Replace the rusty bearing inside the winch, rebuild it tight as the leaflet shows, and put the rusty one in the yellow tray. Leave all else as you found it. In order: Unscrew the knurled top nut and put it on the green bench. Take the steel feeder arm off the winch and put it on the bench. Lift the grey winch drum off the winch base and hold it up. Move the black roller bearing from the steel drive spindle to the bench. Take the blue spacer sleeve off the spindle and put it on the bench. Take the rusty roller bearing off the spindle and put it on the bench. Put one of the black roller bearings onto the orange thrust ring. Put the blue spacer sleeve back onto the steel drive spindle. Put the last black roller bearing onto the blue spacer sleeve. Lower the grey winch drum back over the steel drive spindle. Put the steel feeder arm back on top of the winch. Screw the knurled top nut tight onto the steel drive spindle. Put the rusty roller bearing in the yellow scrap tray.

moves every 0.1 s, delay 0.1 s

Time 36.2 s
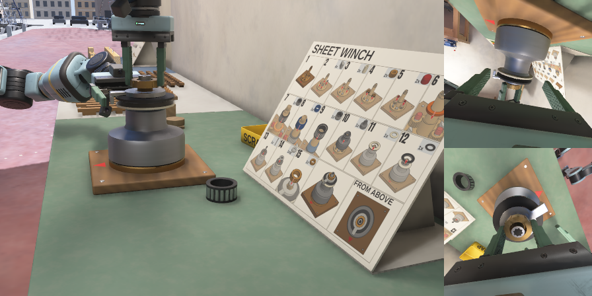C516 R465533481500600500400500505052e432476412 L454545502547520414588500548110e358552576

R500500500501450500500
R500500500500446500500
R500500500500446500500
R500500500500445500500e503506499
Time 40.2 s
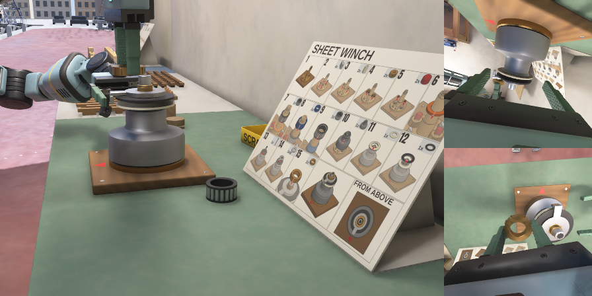C516 R462525447500600501456500590052e439488376 L454545502547520414588500548110e358552576

R496523456499504500500
R497533463500504501500
R498542474500504501500e496521471
R498547484500504500500e497518480
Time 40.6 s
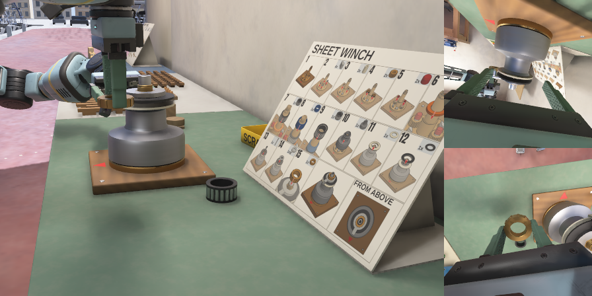C516 R461537432500600501462500592052e437494362 L454545502547520414588500548110e358552576

R499550492500504500500
R500550497500503500500
R500551500500503500500
R500548501500503500500
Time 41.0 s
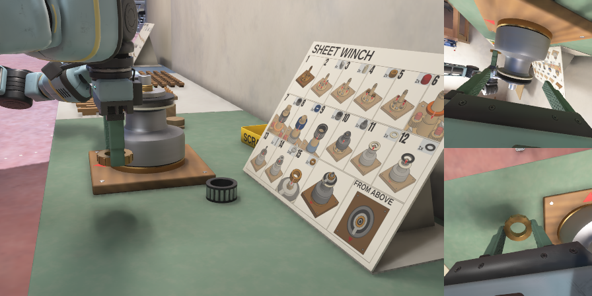C516 R460562429500600500467500594052e437506356 L454545502547520414588500548110e358552576

R499539500500503500500
R500528500
R500519500500501500500
R500513500500501500500
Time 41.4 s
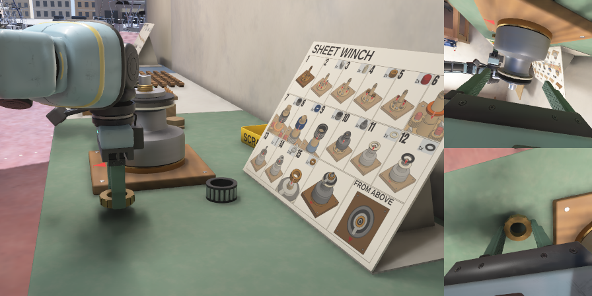C516 R460576429500600500470500595052e438512356 L454545502547520414588500548110e358552576

R500506500
hold
hold
R500500500500500500540
R500500500500500500540
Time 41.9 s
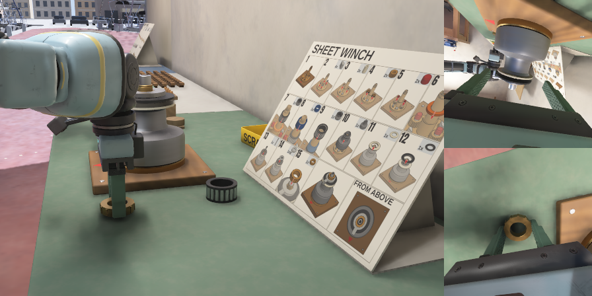C516 R460578429500600500470500596052e438513356 L454545502547520414588500548110e358552576

R500499500500500500539
hold
hold
hold
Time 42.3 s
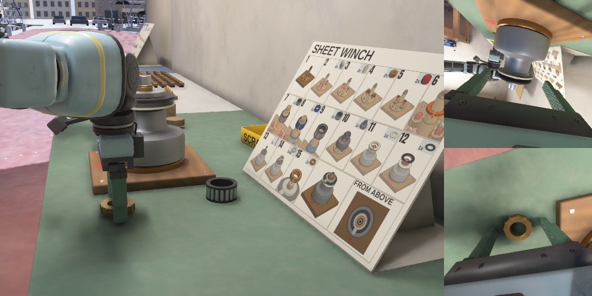C516 R460577429500600500470500596095e438513356 L454545502547520414588500548110e358552576

R500496500
R500489500
R500476500
R500462500
